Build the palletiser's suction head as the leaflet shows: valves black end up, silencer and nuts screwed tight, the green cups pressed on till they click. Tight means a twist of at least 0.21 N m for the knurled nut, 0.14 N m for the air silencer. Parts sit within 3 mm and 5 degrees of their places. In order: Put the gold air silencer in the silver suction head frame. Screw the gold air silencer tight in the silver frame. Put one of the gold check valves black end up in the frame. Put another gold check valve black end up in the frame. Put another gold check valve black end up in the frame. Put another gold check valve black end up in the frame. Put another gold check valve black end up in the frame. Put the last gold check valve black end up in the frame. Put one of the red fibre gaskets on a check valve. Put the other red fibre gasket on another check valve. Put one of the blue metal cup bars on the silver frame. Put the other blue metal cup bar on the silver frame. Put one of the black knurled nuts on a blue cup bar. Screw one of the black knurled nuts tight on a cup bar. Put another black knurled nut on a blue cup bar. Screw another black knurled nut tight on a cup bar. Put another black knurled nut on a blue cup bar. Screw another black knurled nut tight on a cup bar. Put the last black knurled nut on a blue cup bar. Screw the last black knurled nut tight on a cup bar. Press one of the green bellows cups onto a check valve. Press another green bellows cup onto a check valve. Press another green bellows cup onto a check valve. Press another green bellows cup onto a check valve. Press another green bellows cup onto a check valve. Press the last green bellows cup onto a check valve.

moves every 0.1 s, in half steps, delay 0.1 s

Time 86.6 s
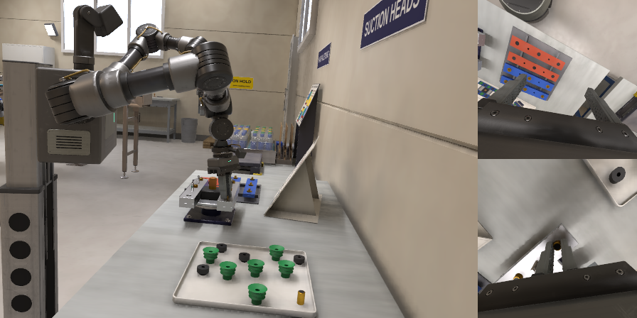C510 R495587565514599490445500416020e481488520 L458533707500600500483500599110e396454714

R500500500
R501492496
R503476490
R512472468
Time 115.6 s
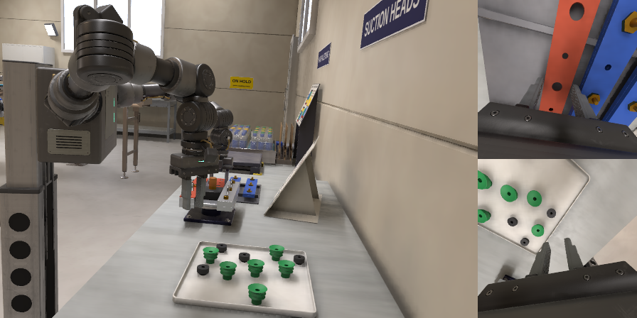C510 R476572487500600500427500432027e438488443 L483608684500600500600500492048e439507712

L499496498500500500490
L501482496500500500490
L501464491500500500490
L504442471
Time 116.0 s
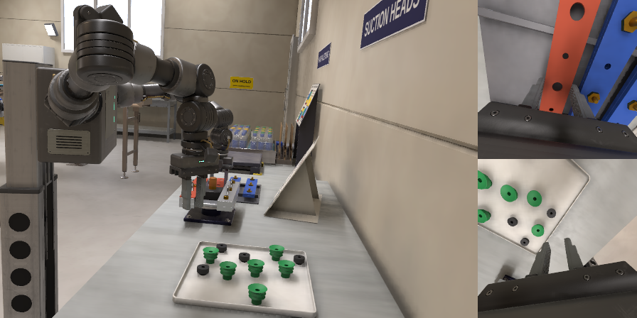C510 R477572487500600500427500432027e438488443 L483606684500600500600500492048e438504712

L507426447
L511420428e520448461
L510426420e522446454
L512436413
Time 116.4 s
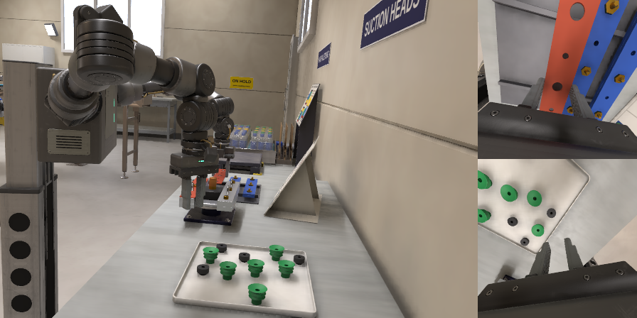C510 R476572487500600500427500432027e438488443 L485591672500600500600500492048e442495705

L511446407
L512456402
L515464399
L514470397
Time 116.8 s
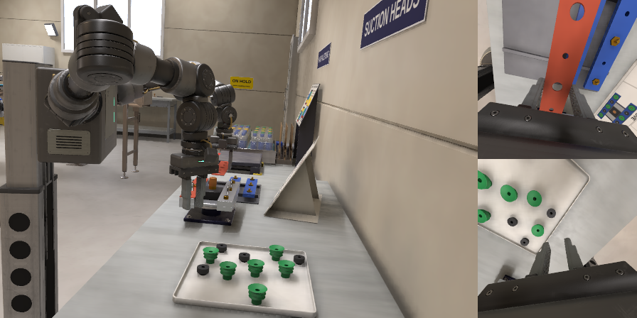C510 R476572487500600500427500432027e438488443 L488580653500600500600500492048e449489691

L514474395e532484416
L515478393e528482412
L515484393
L513490393
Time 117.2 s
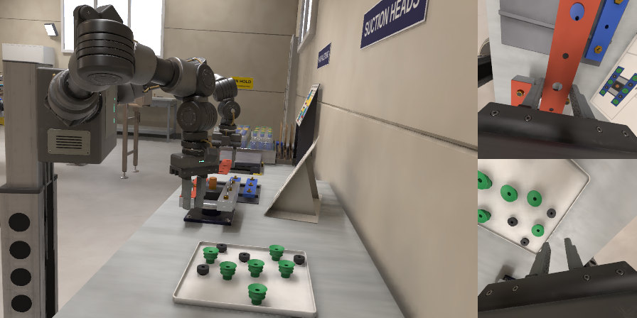C510 R476572487500600500427500432027e438488443 L491575631500600500600500492048e455486673

L514496391e516490397
L515500393e510490392
L515500393e507500395
L512504402e506512404
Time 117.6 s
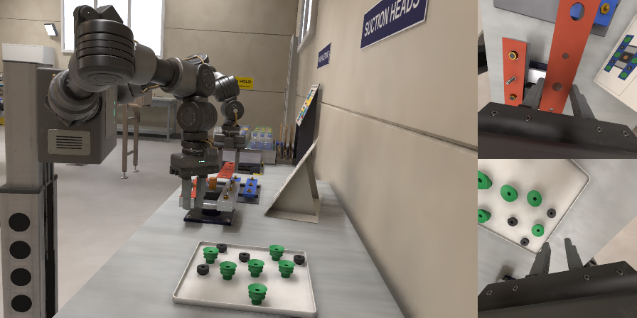C510 R477572487500600500427500432027e438488443 L495575609500600501600500492048e458485652

L510512416e504518416
L508518444
L504518469
L502510489
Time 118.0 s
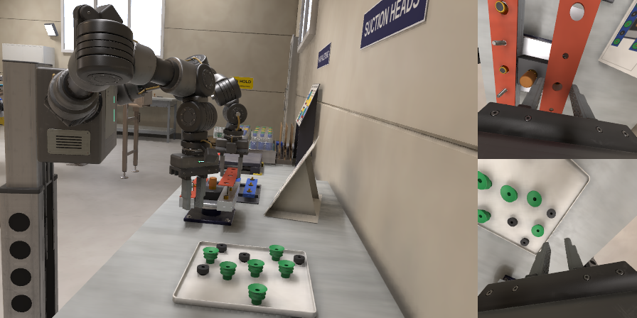C510 R477572486500600500427500432027e438488443 L497577593500600501600500492048e459489638

hold
hold
hold
hold
hold
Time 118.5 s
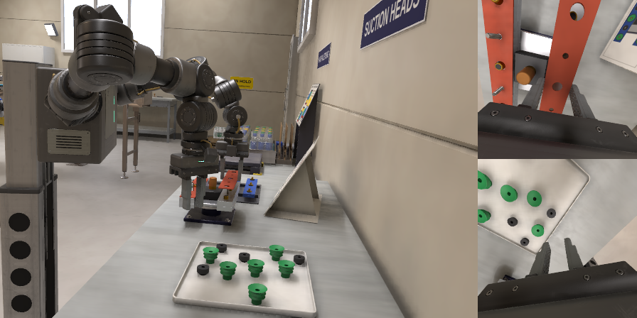C510 R477572486500600500427500432027e438488443 L497578592500600500600500492048e459489638

L499500503
hold
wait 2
L500506500
L498514501
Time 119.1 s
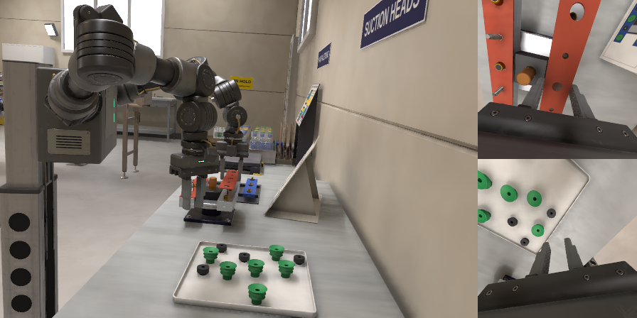C510 R476572487500600500427500432027e438488443 L497578593500600500600500492048e459490638

L498520501
L498522501
L500526500
L501528502
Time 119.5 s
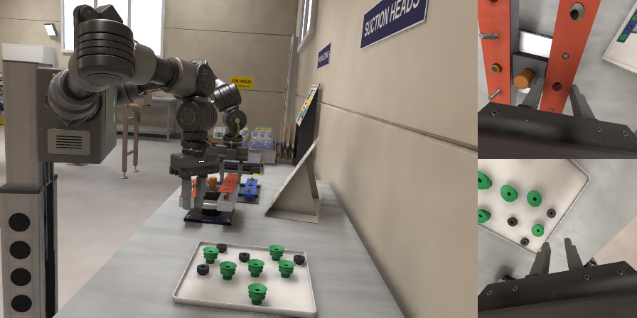C510 R476572487500600500427500432027e438488443 L497582593500600500600500492048e460493638

L501526502
L500520500
L500510500
hold
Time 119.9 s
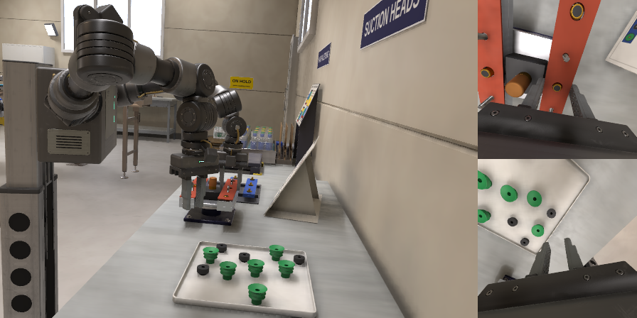C510 R477572487500600500427500432027e438488443 L497587593500600500600500492048e461496638

hold
L498500501500500500514
hold
hold
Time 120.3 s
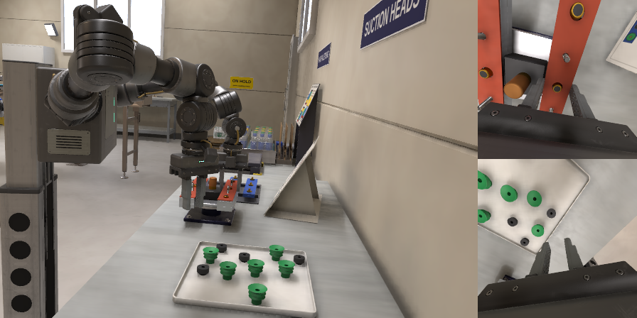C510 R477572487500600500427500432027e438488443 L497587593500600500600500492061e461496638

hold
L501492502
L501476508
L501470532
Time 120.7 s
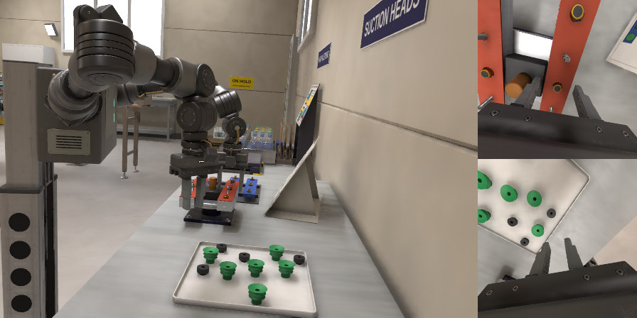C510 R477572486500600500427500432027e438488443 L497585593500600500600500492062e461495639

L501480570
L503494603e498482590
L505504621e494486602
L505508628e490492603
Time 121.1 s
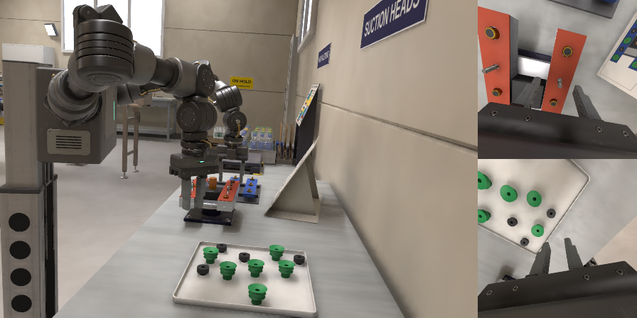C510 R476572487500600500427500432027e437488443 L497583612500600500600500492062e460491656

L505510628e486498603
L504514626e481500596
L503518626
L504522626
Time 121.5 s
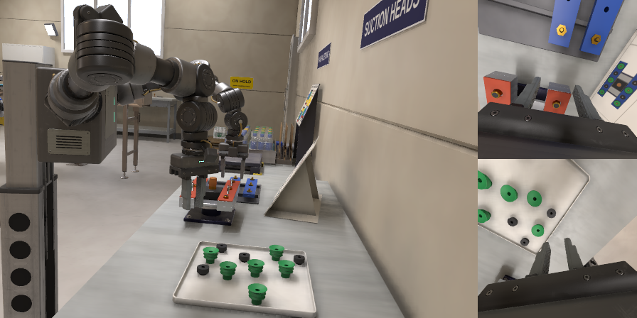C510 R476572486500600500427500432027e437488443 L498586638500600500600500492062e456491676

L505526628
L504526626
L504526624
L504526618e474530564
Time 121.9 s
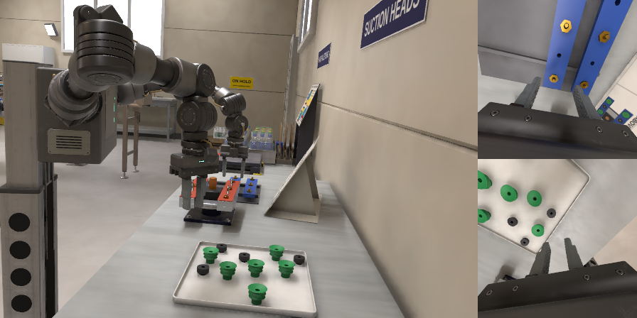C510 R476572487500600500427500432027e437488443 L499592664500600500600500492062e450495692

L503524603
L504518582e482530540
L502512554e490524525
L499506528
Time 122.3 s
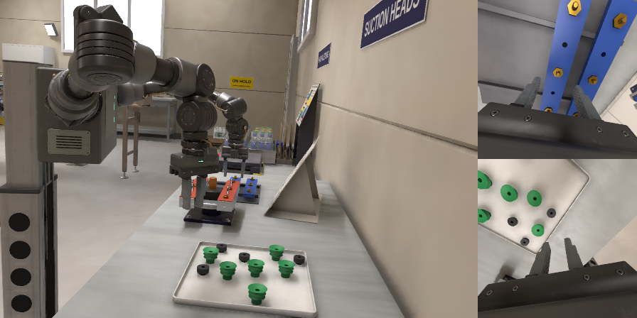C510 R476572487500600500427500432027e437488443 L499596682500600500600500492062e446501701

L500502511
hold
hold
hold
L500512500
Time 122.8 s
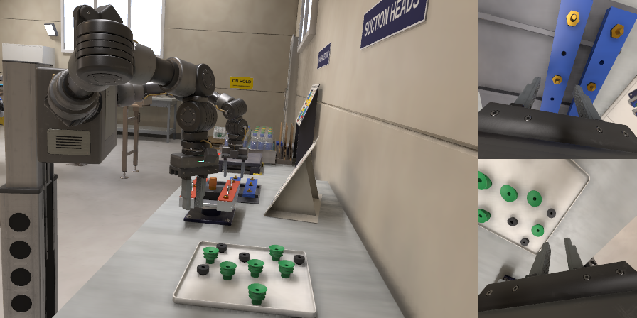C510 R476572487500600500427500432027e438488443 L499596683500600500600500492062e446501702

L499526498
L499538498
L502542499
L501538502
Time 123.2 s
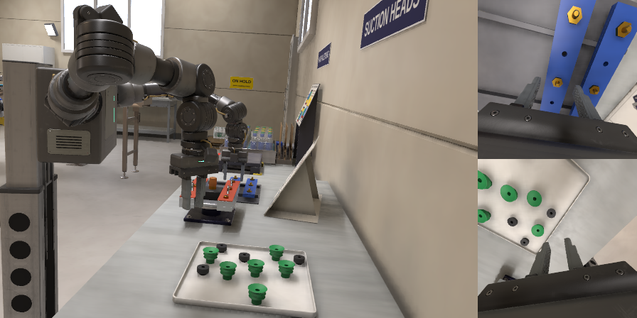C510 R476572487500600500427500432027e438488443 L499602683500600500600500492062e447506701

L500526500
L499512498
L500504500
hold
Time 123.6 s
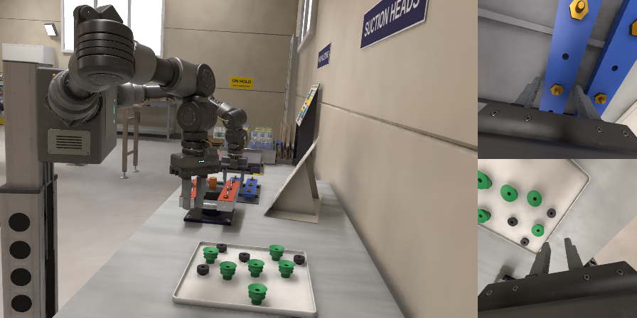C510 R476572487500600500427500432027e438488443 L499607683500600500600500492062e448508701

L498500501500500500460
L500498500500500500460
L500498500500500500460
L500500500500500500460
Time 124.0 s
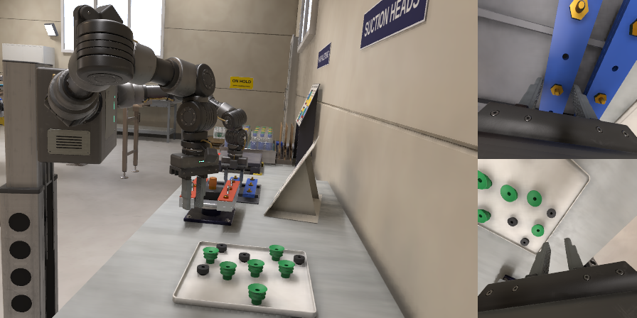C510 R476572487500600500427500432027e438488443 L499607683500600500600500492048e447508701

L500500500500500500490
L500500500500500500490
L500496500500500500490
L499482498
L497462492
L491436474
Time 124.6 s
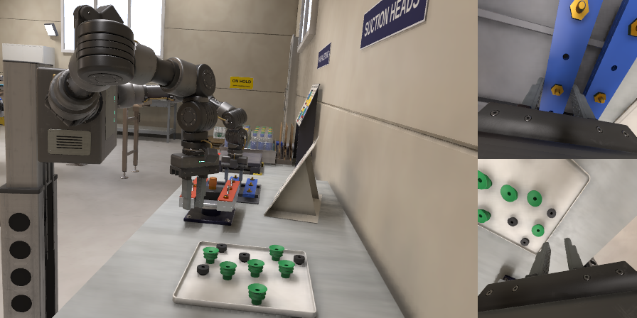C510 R477572487500600500427500432027e438488443 L499604682500600500600500492048e447506701

L481416452
L474410433
L471420425e498448484
L468432416e502452476
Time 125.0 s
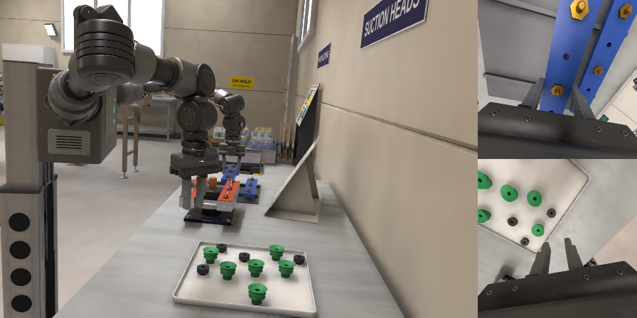C510 R476572487500600500427500432027e438488443 L494588670500600501600500492048e446496700

L466442410e506458470
L463452403498500501500e513470464
L463460401e514462455
L462470399e514458444
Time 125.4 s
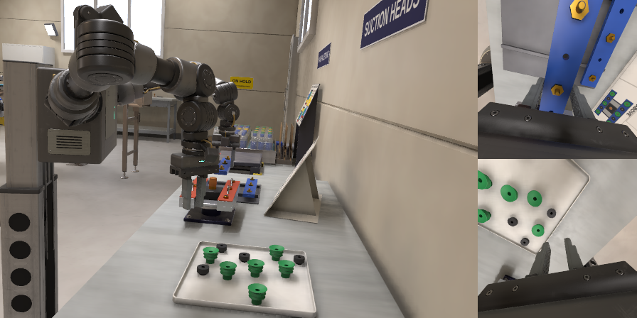C510 R477572487500600500427500432027e438488443 L487578651500600500600500492048e448488693

L461474397e516464439
L459478396e520480438
L461482397e521488435
L461490397e521492429
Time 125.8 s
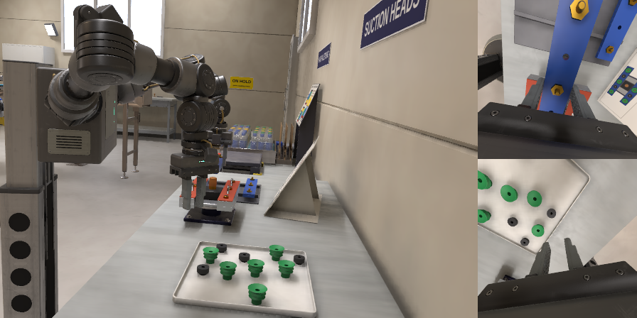C510 R477572487500600500427500432027e438488443 L480574630500600500600500492048e452483680

L459496398e520496425
L459498396e521500421
L460502400e519504415
L465506406e514506421
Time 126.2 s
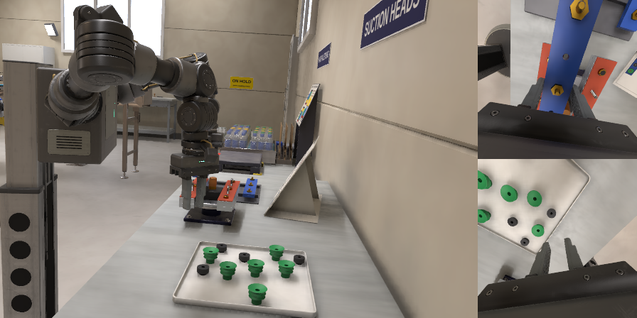C510 R477572487500600500427500432027e438488443 L472574609500600500600500492048e456483664

L469510418e511510428
L477508440e507508447
L485504465e503504467
L493500486e501502485
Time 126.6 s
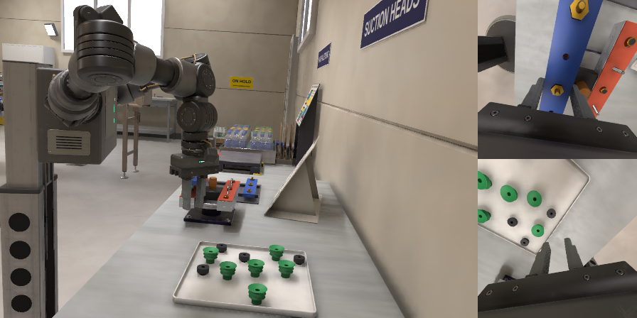C510 R477572486500600500427500432027e437488443 L467577596500600500600500492048e458485652

Le501500496
hold
hold
hold
L498504501
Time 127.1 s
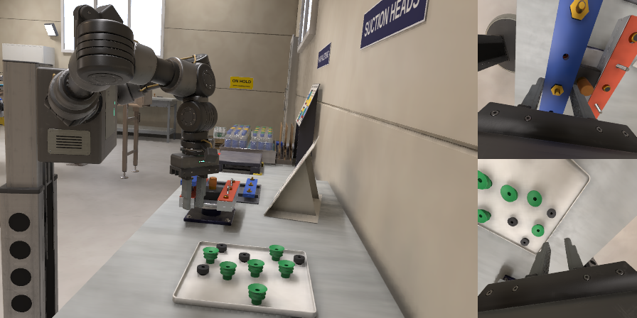C510 R477572487500600500427500432027e438488443 L467577595500600500600500492048e458485652

L498510501
L498516501
L498518501
L498522501
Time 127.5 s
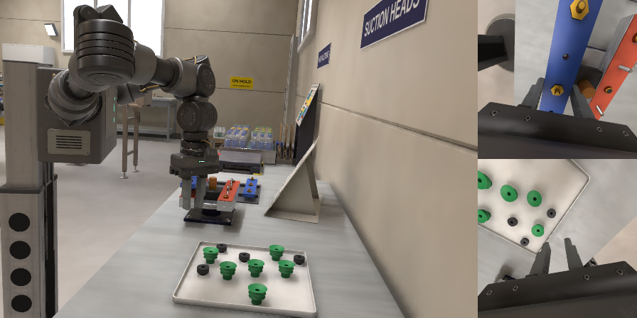C510 R477572487500600500427500432027e438488443 L467580595500600500600500492048e459488651

L500524500
L500522500
L500514500
L498506501
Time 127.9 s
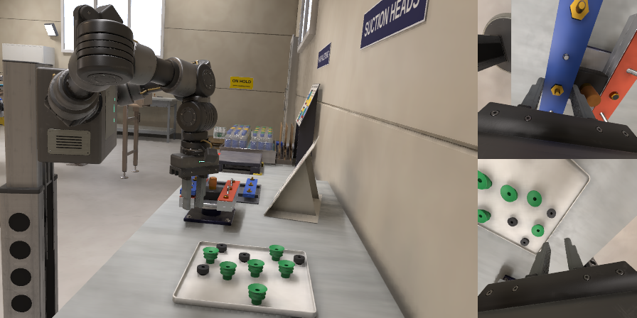C510 R477572487500600500427500432027e438488443 L467585595500600500600500492048e460492651

hold
hold
hold
L500500500500500500513
hold
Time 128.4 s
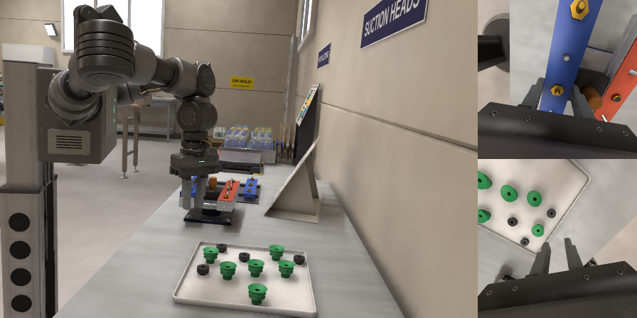C510 R477572487500600500427500432027e438488443 L467586595500600500600500492048e460492651

hold
hold
L498492501
L498474501
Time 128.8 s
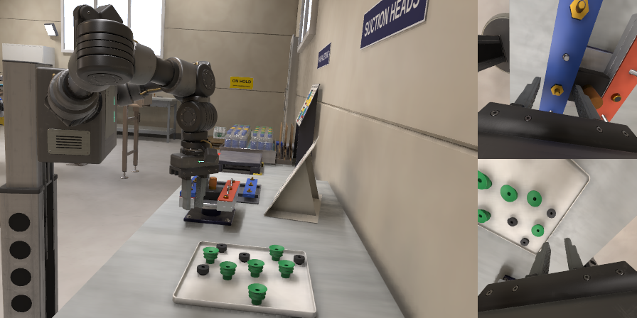C510 R477572486500600500427500432027e438488443 L467585595500600500600500492061e460492651

L502454506
L510438516e483452519
L522446537e483456536
L540474564e488478555
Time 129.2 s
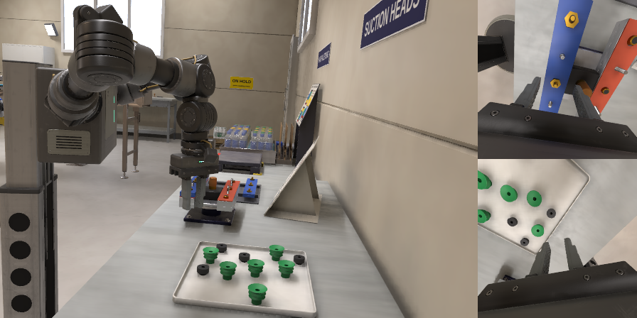C510 R476572486500600500427500432027e437488443 L469575598500600500600500492061e457484655

L552500588
L562510601
L565514606
L565518606500500500500
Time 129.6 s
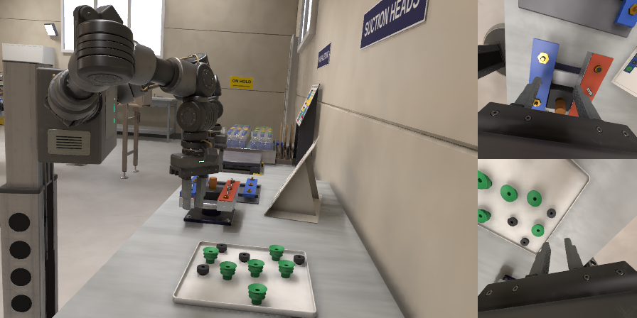C510 R477572487500600500427500432027e437488443 L481576618500600500600500492061e456485670

L563524605
L562528603e491516548
L564534602
L564534602
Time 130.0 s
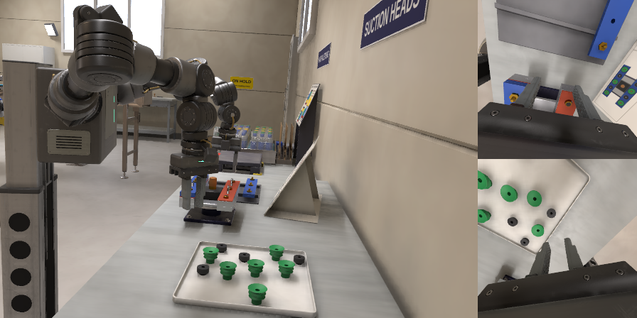C510 R476572487500600500427500432027e437488443 L494582640499600500600501492061e454489680

L564536602
L563534601
L564536602
L563534601
